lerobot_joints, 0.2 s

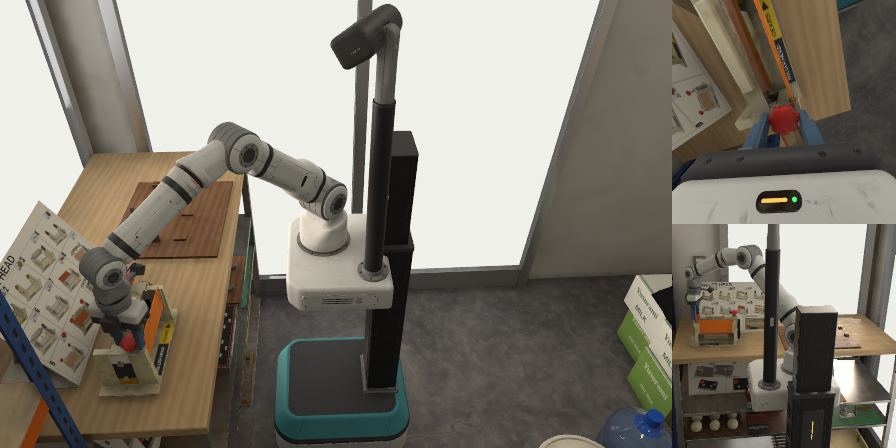R joints -46 40 75 0 65 151, 506 458 163, 0 0 -100, -97 26 0, 42. Torso joints 556. Base. Camera 84 1231 1099, -4 -78 -62, -100 4 1
{"j1.pos": -45.9, "j2.pos": 40.1, "j3.pos": 74.7, "j4.pos": -0.3, "j5.pos": 65.1, "j6.pos": 150.8, "grip.pos": 38, "t1.pos": 555.9, "forward.pos": 0.0, "left.pos": 0.0, "turn_left.pos": 0.0}

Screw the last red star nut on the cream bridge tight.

{"j1.pos": -45.8, "j2.pos": 40.3, "j3.pos": 74.3, "j4.pos": 0.0, "j5.pos": 65.8, "j6.pos": 153.7, "grip.pos": 33, "t1.pos": 555.9, "forward.pos": -0.1, "left.pos": 0.0, "turn_left.pos": 0.0}
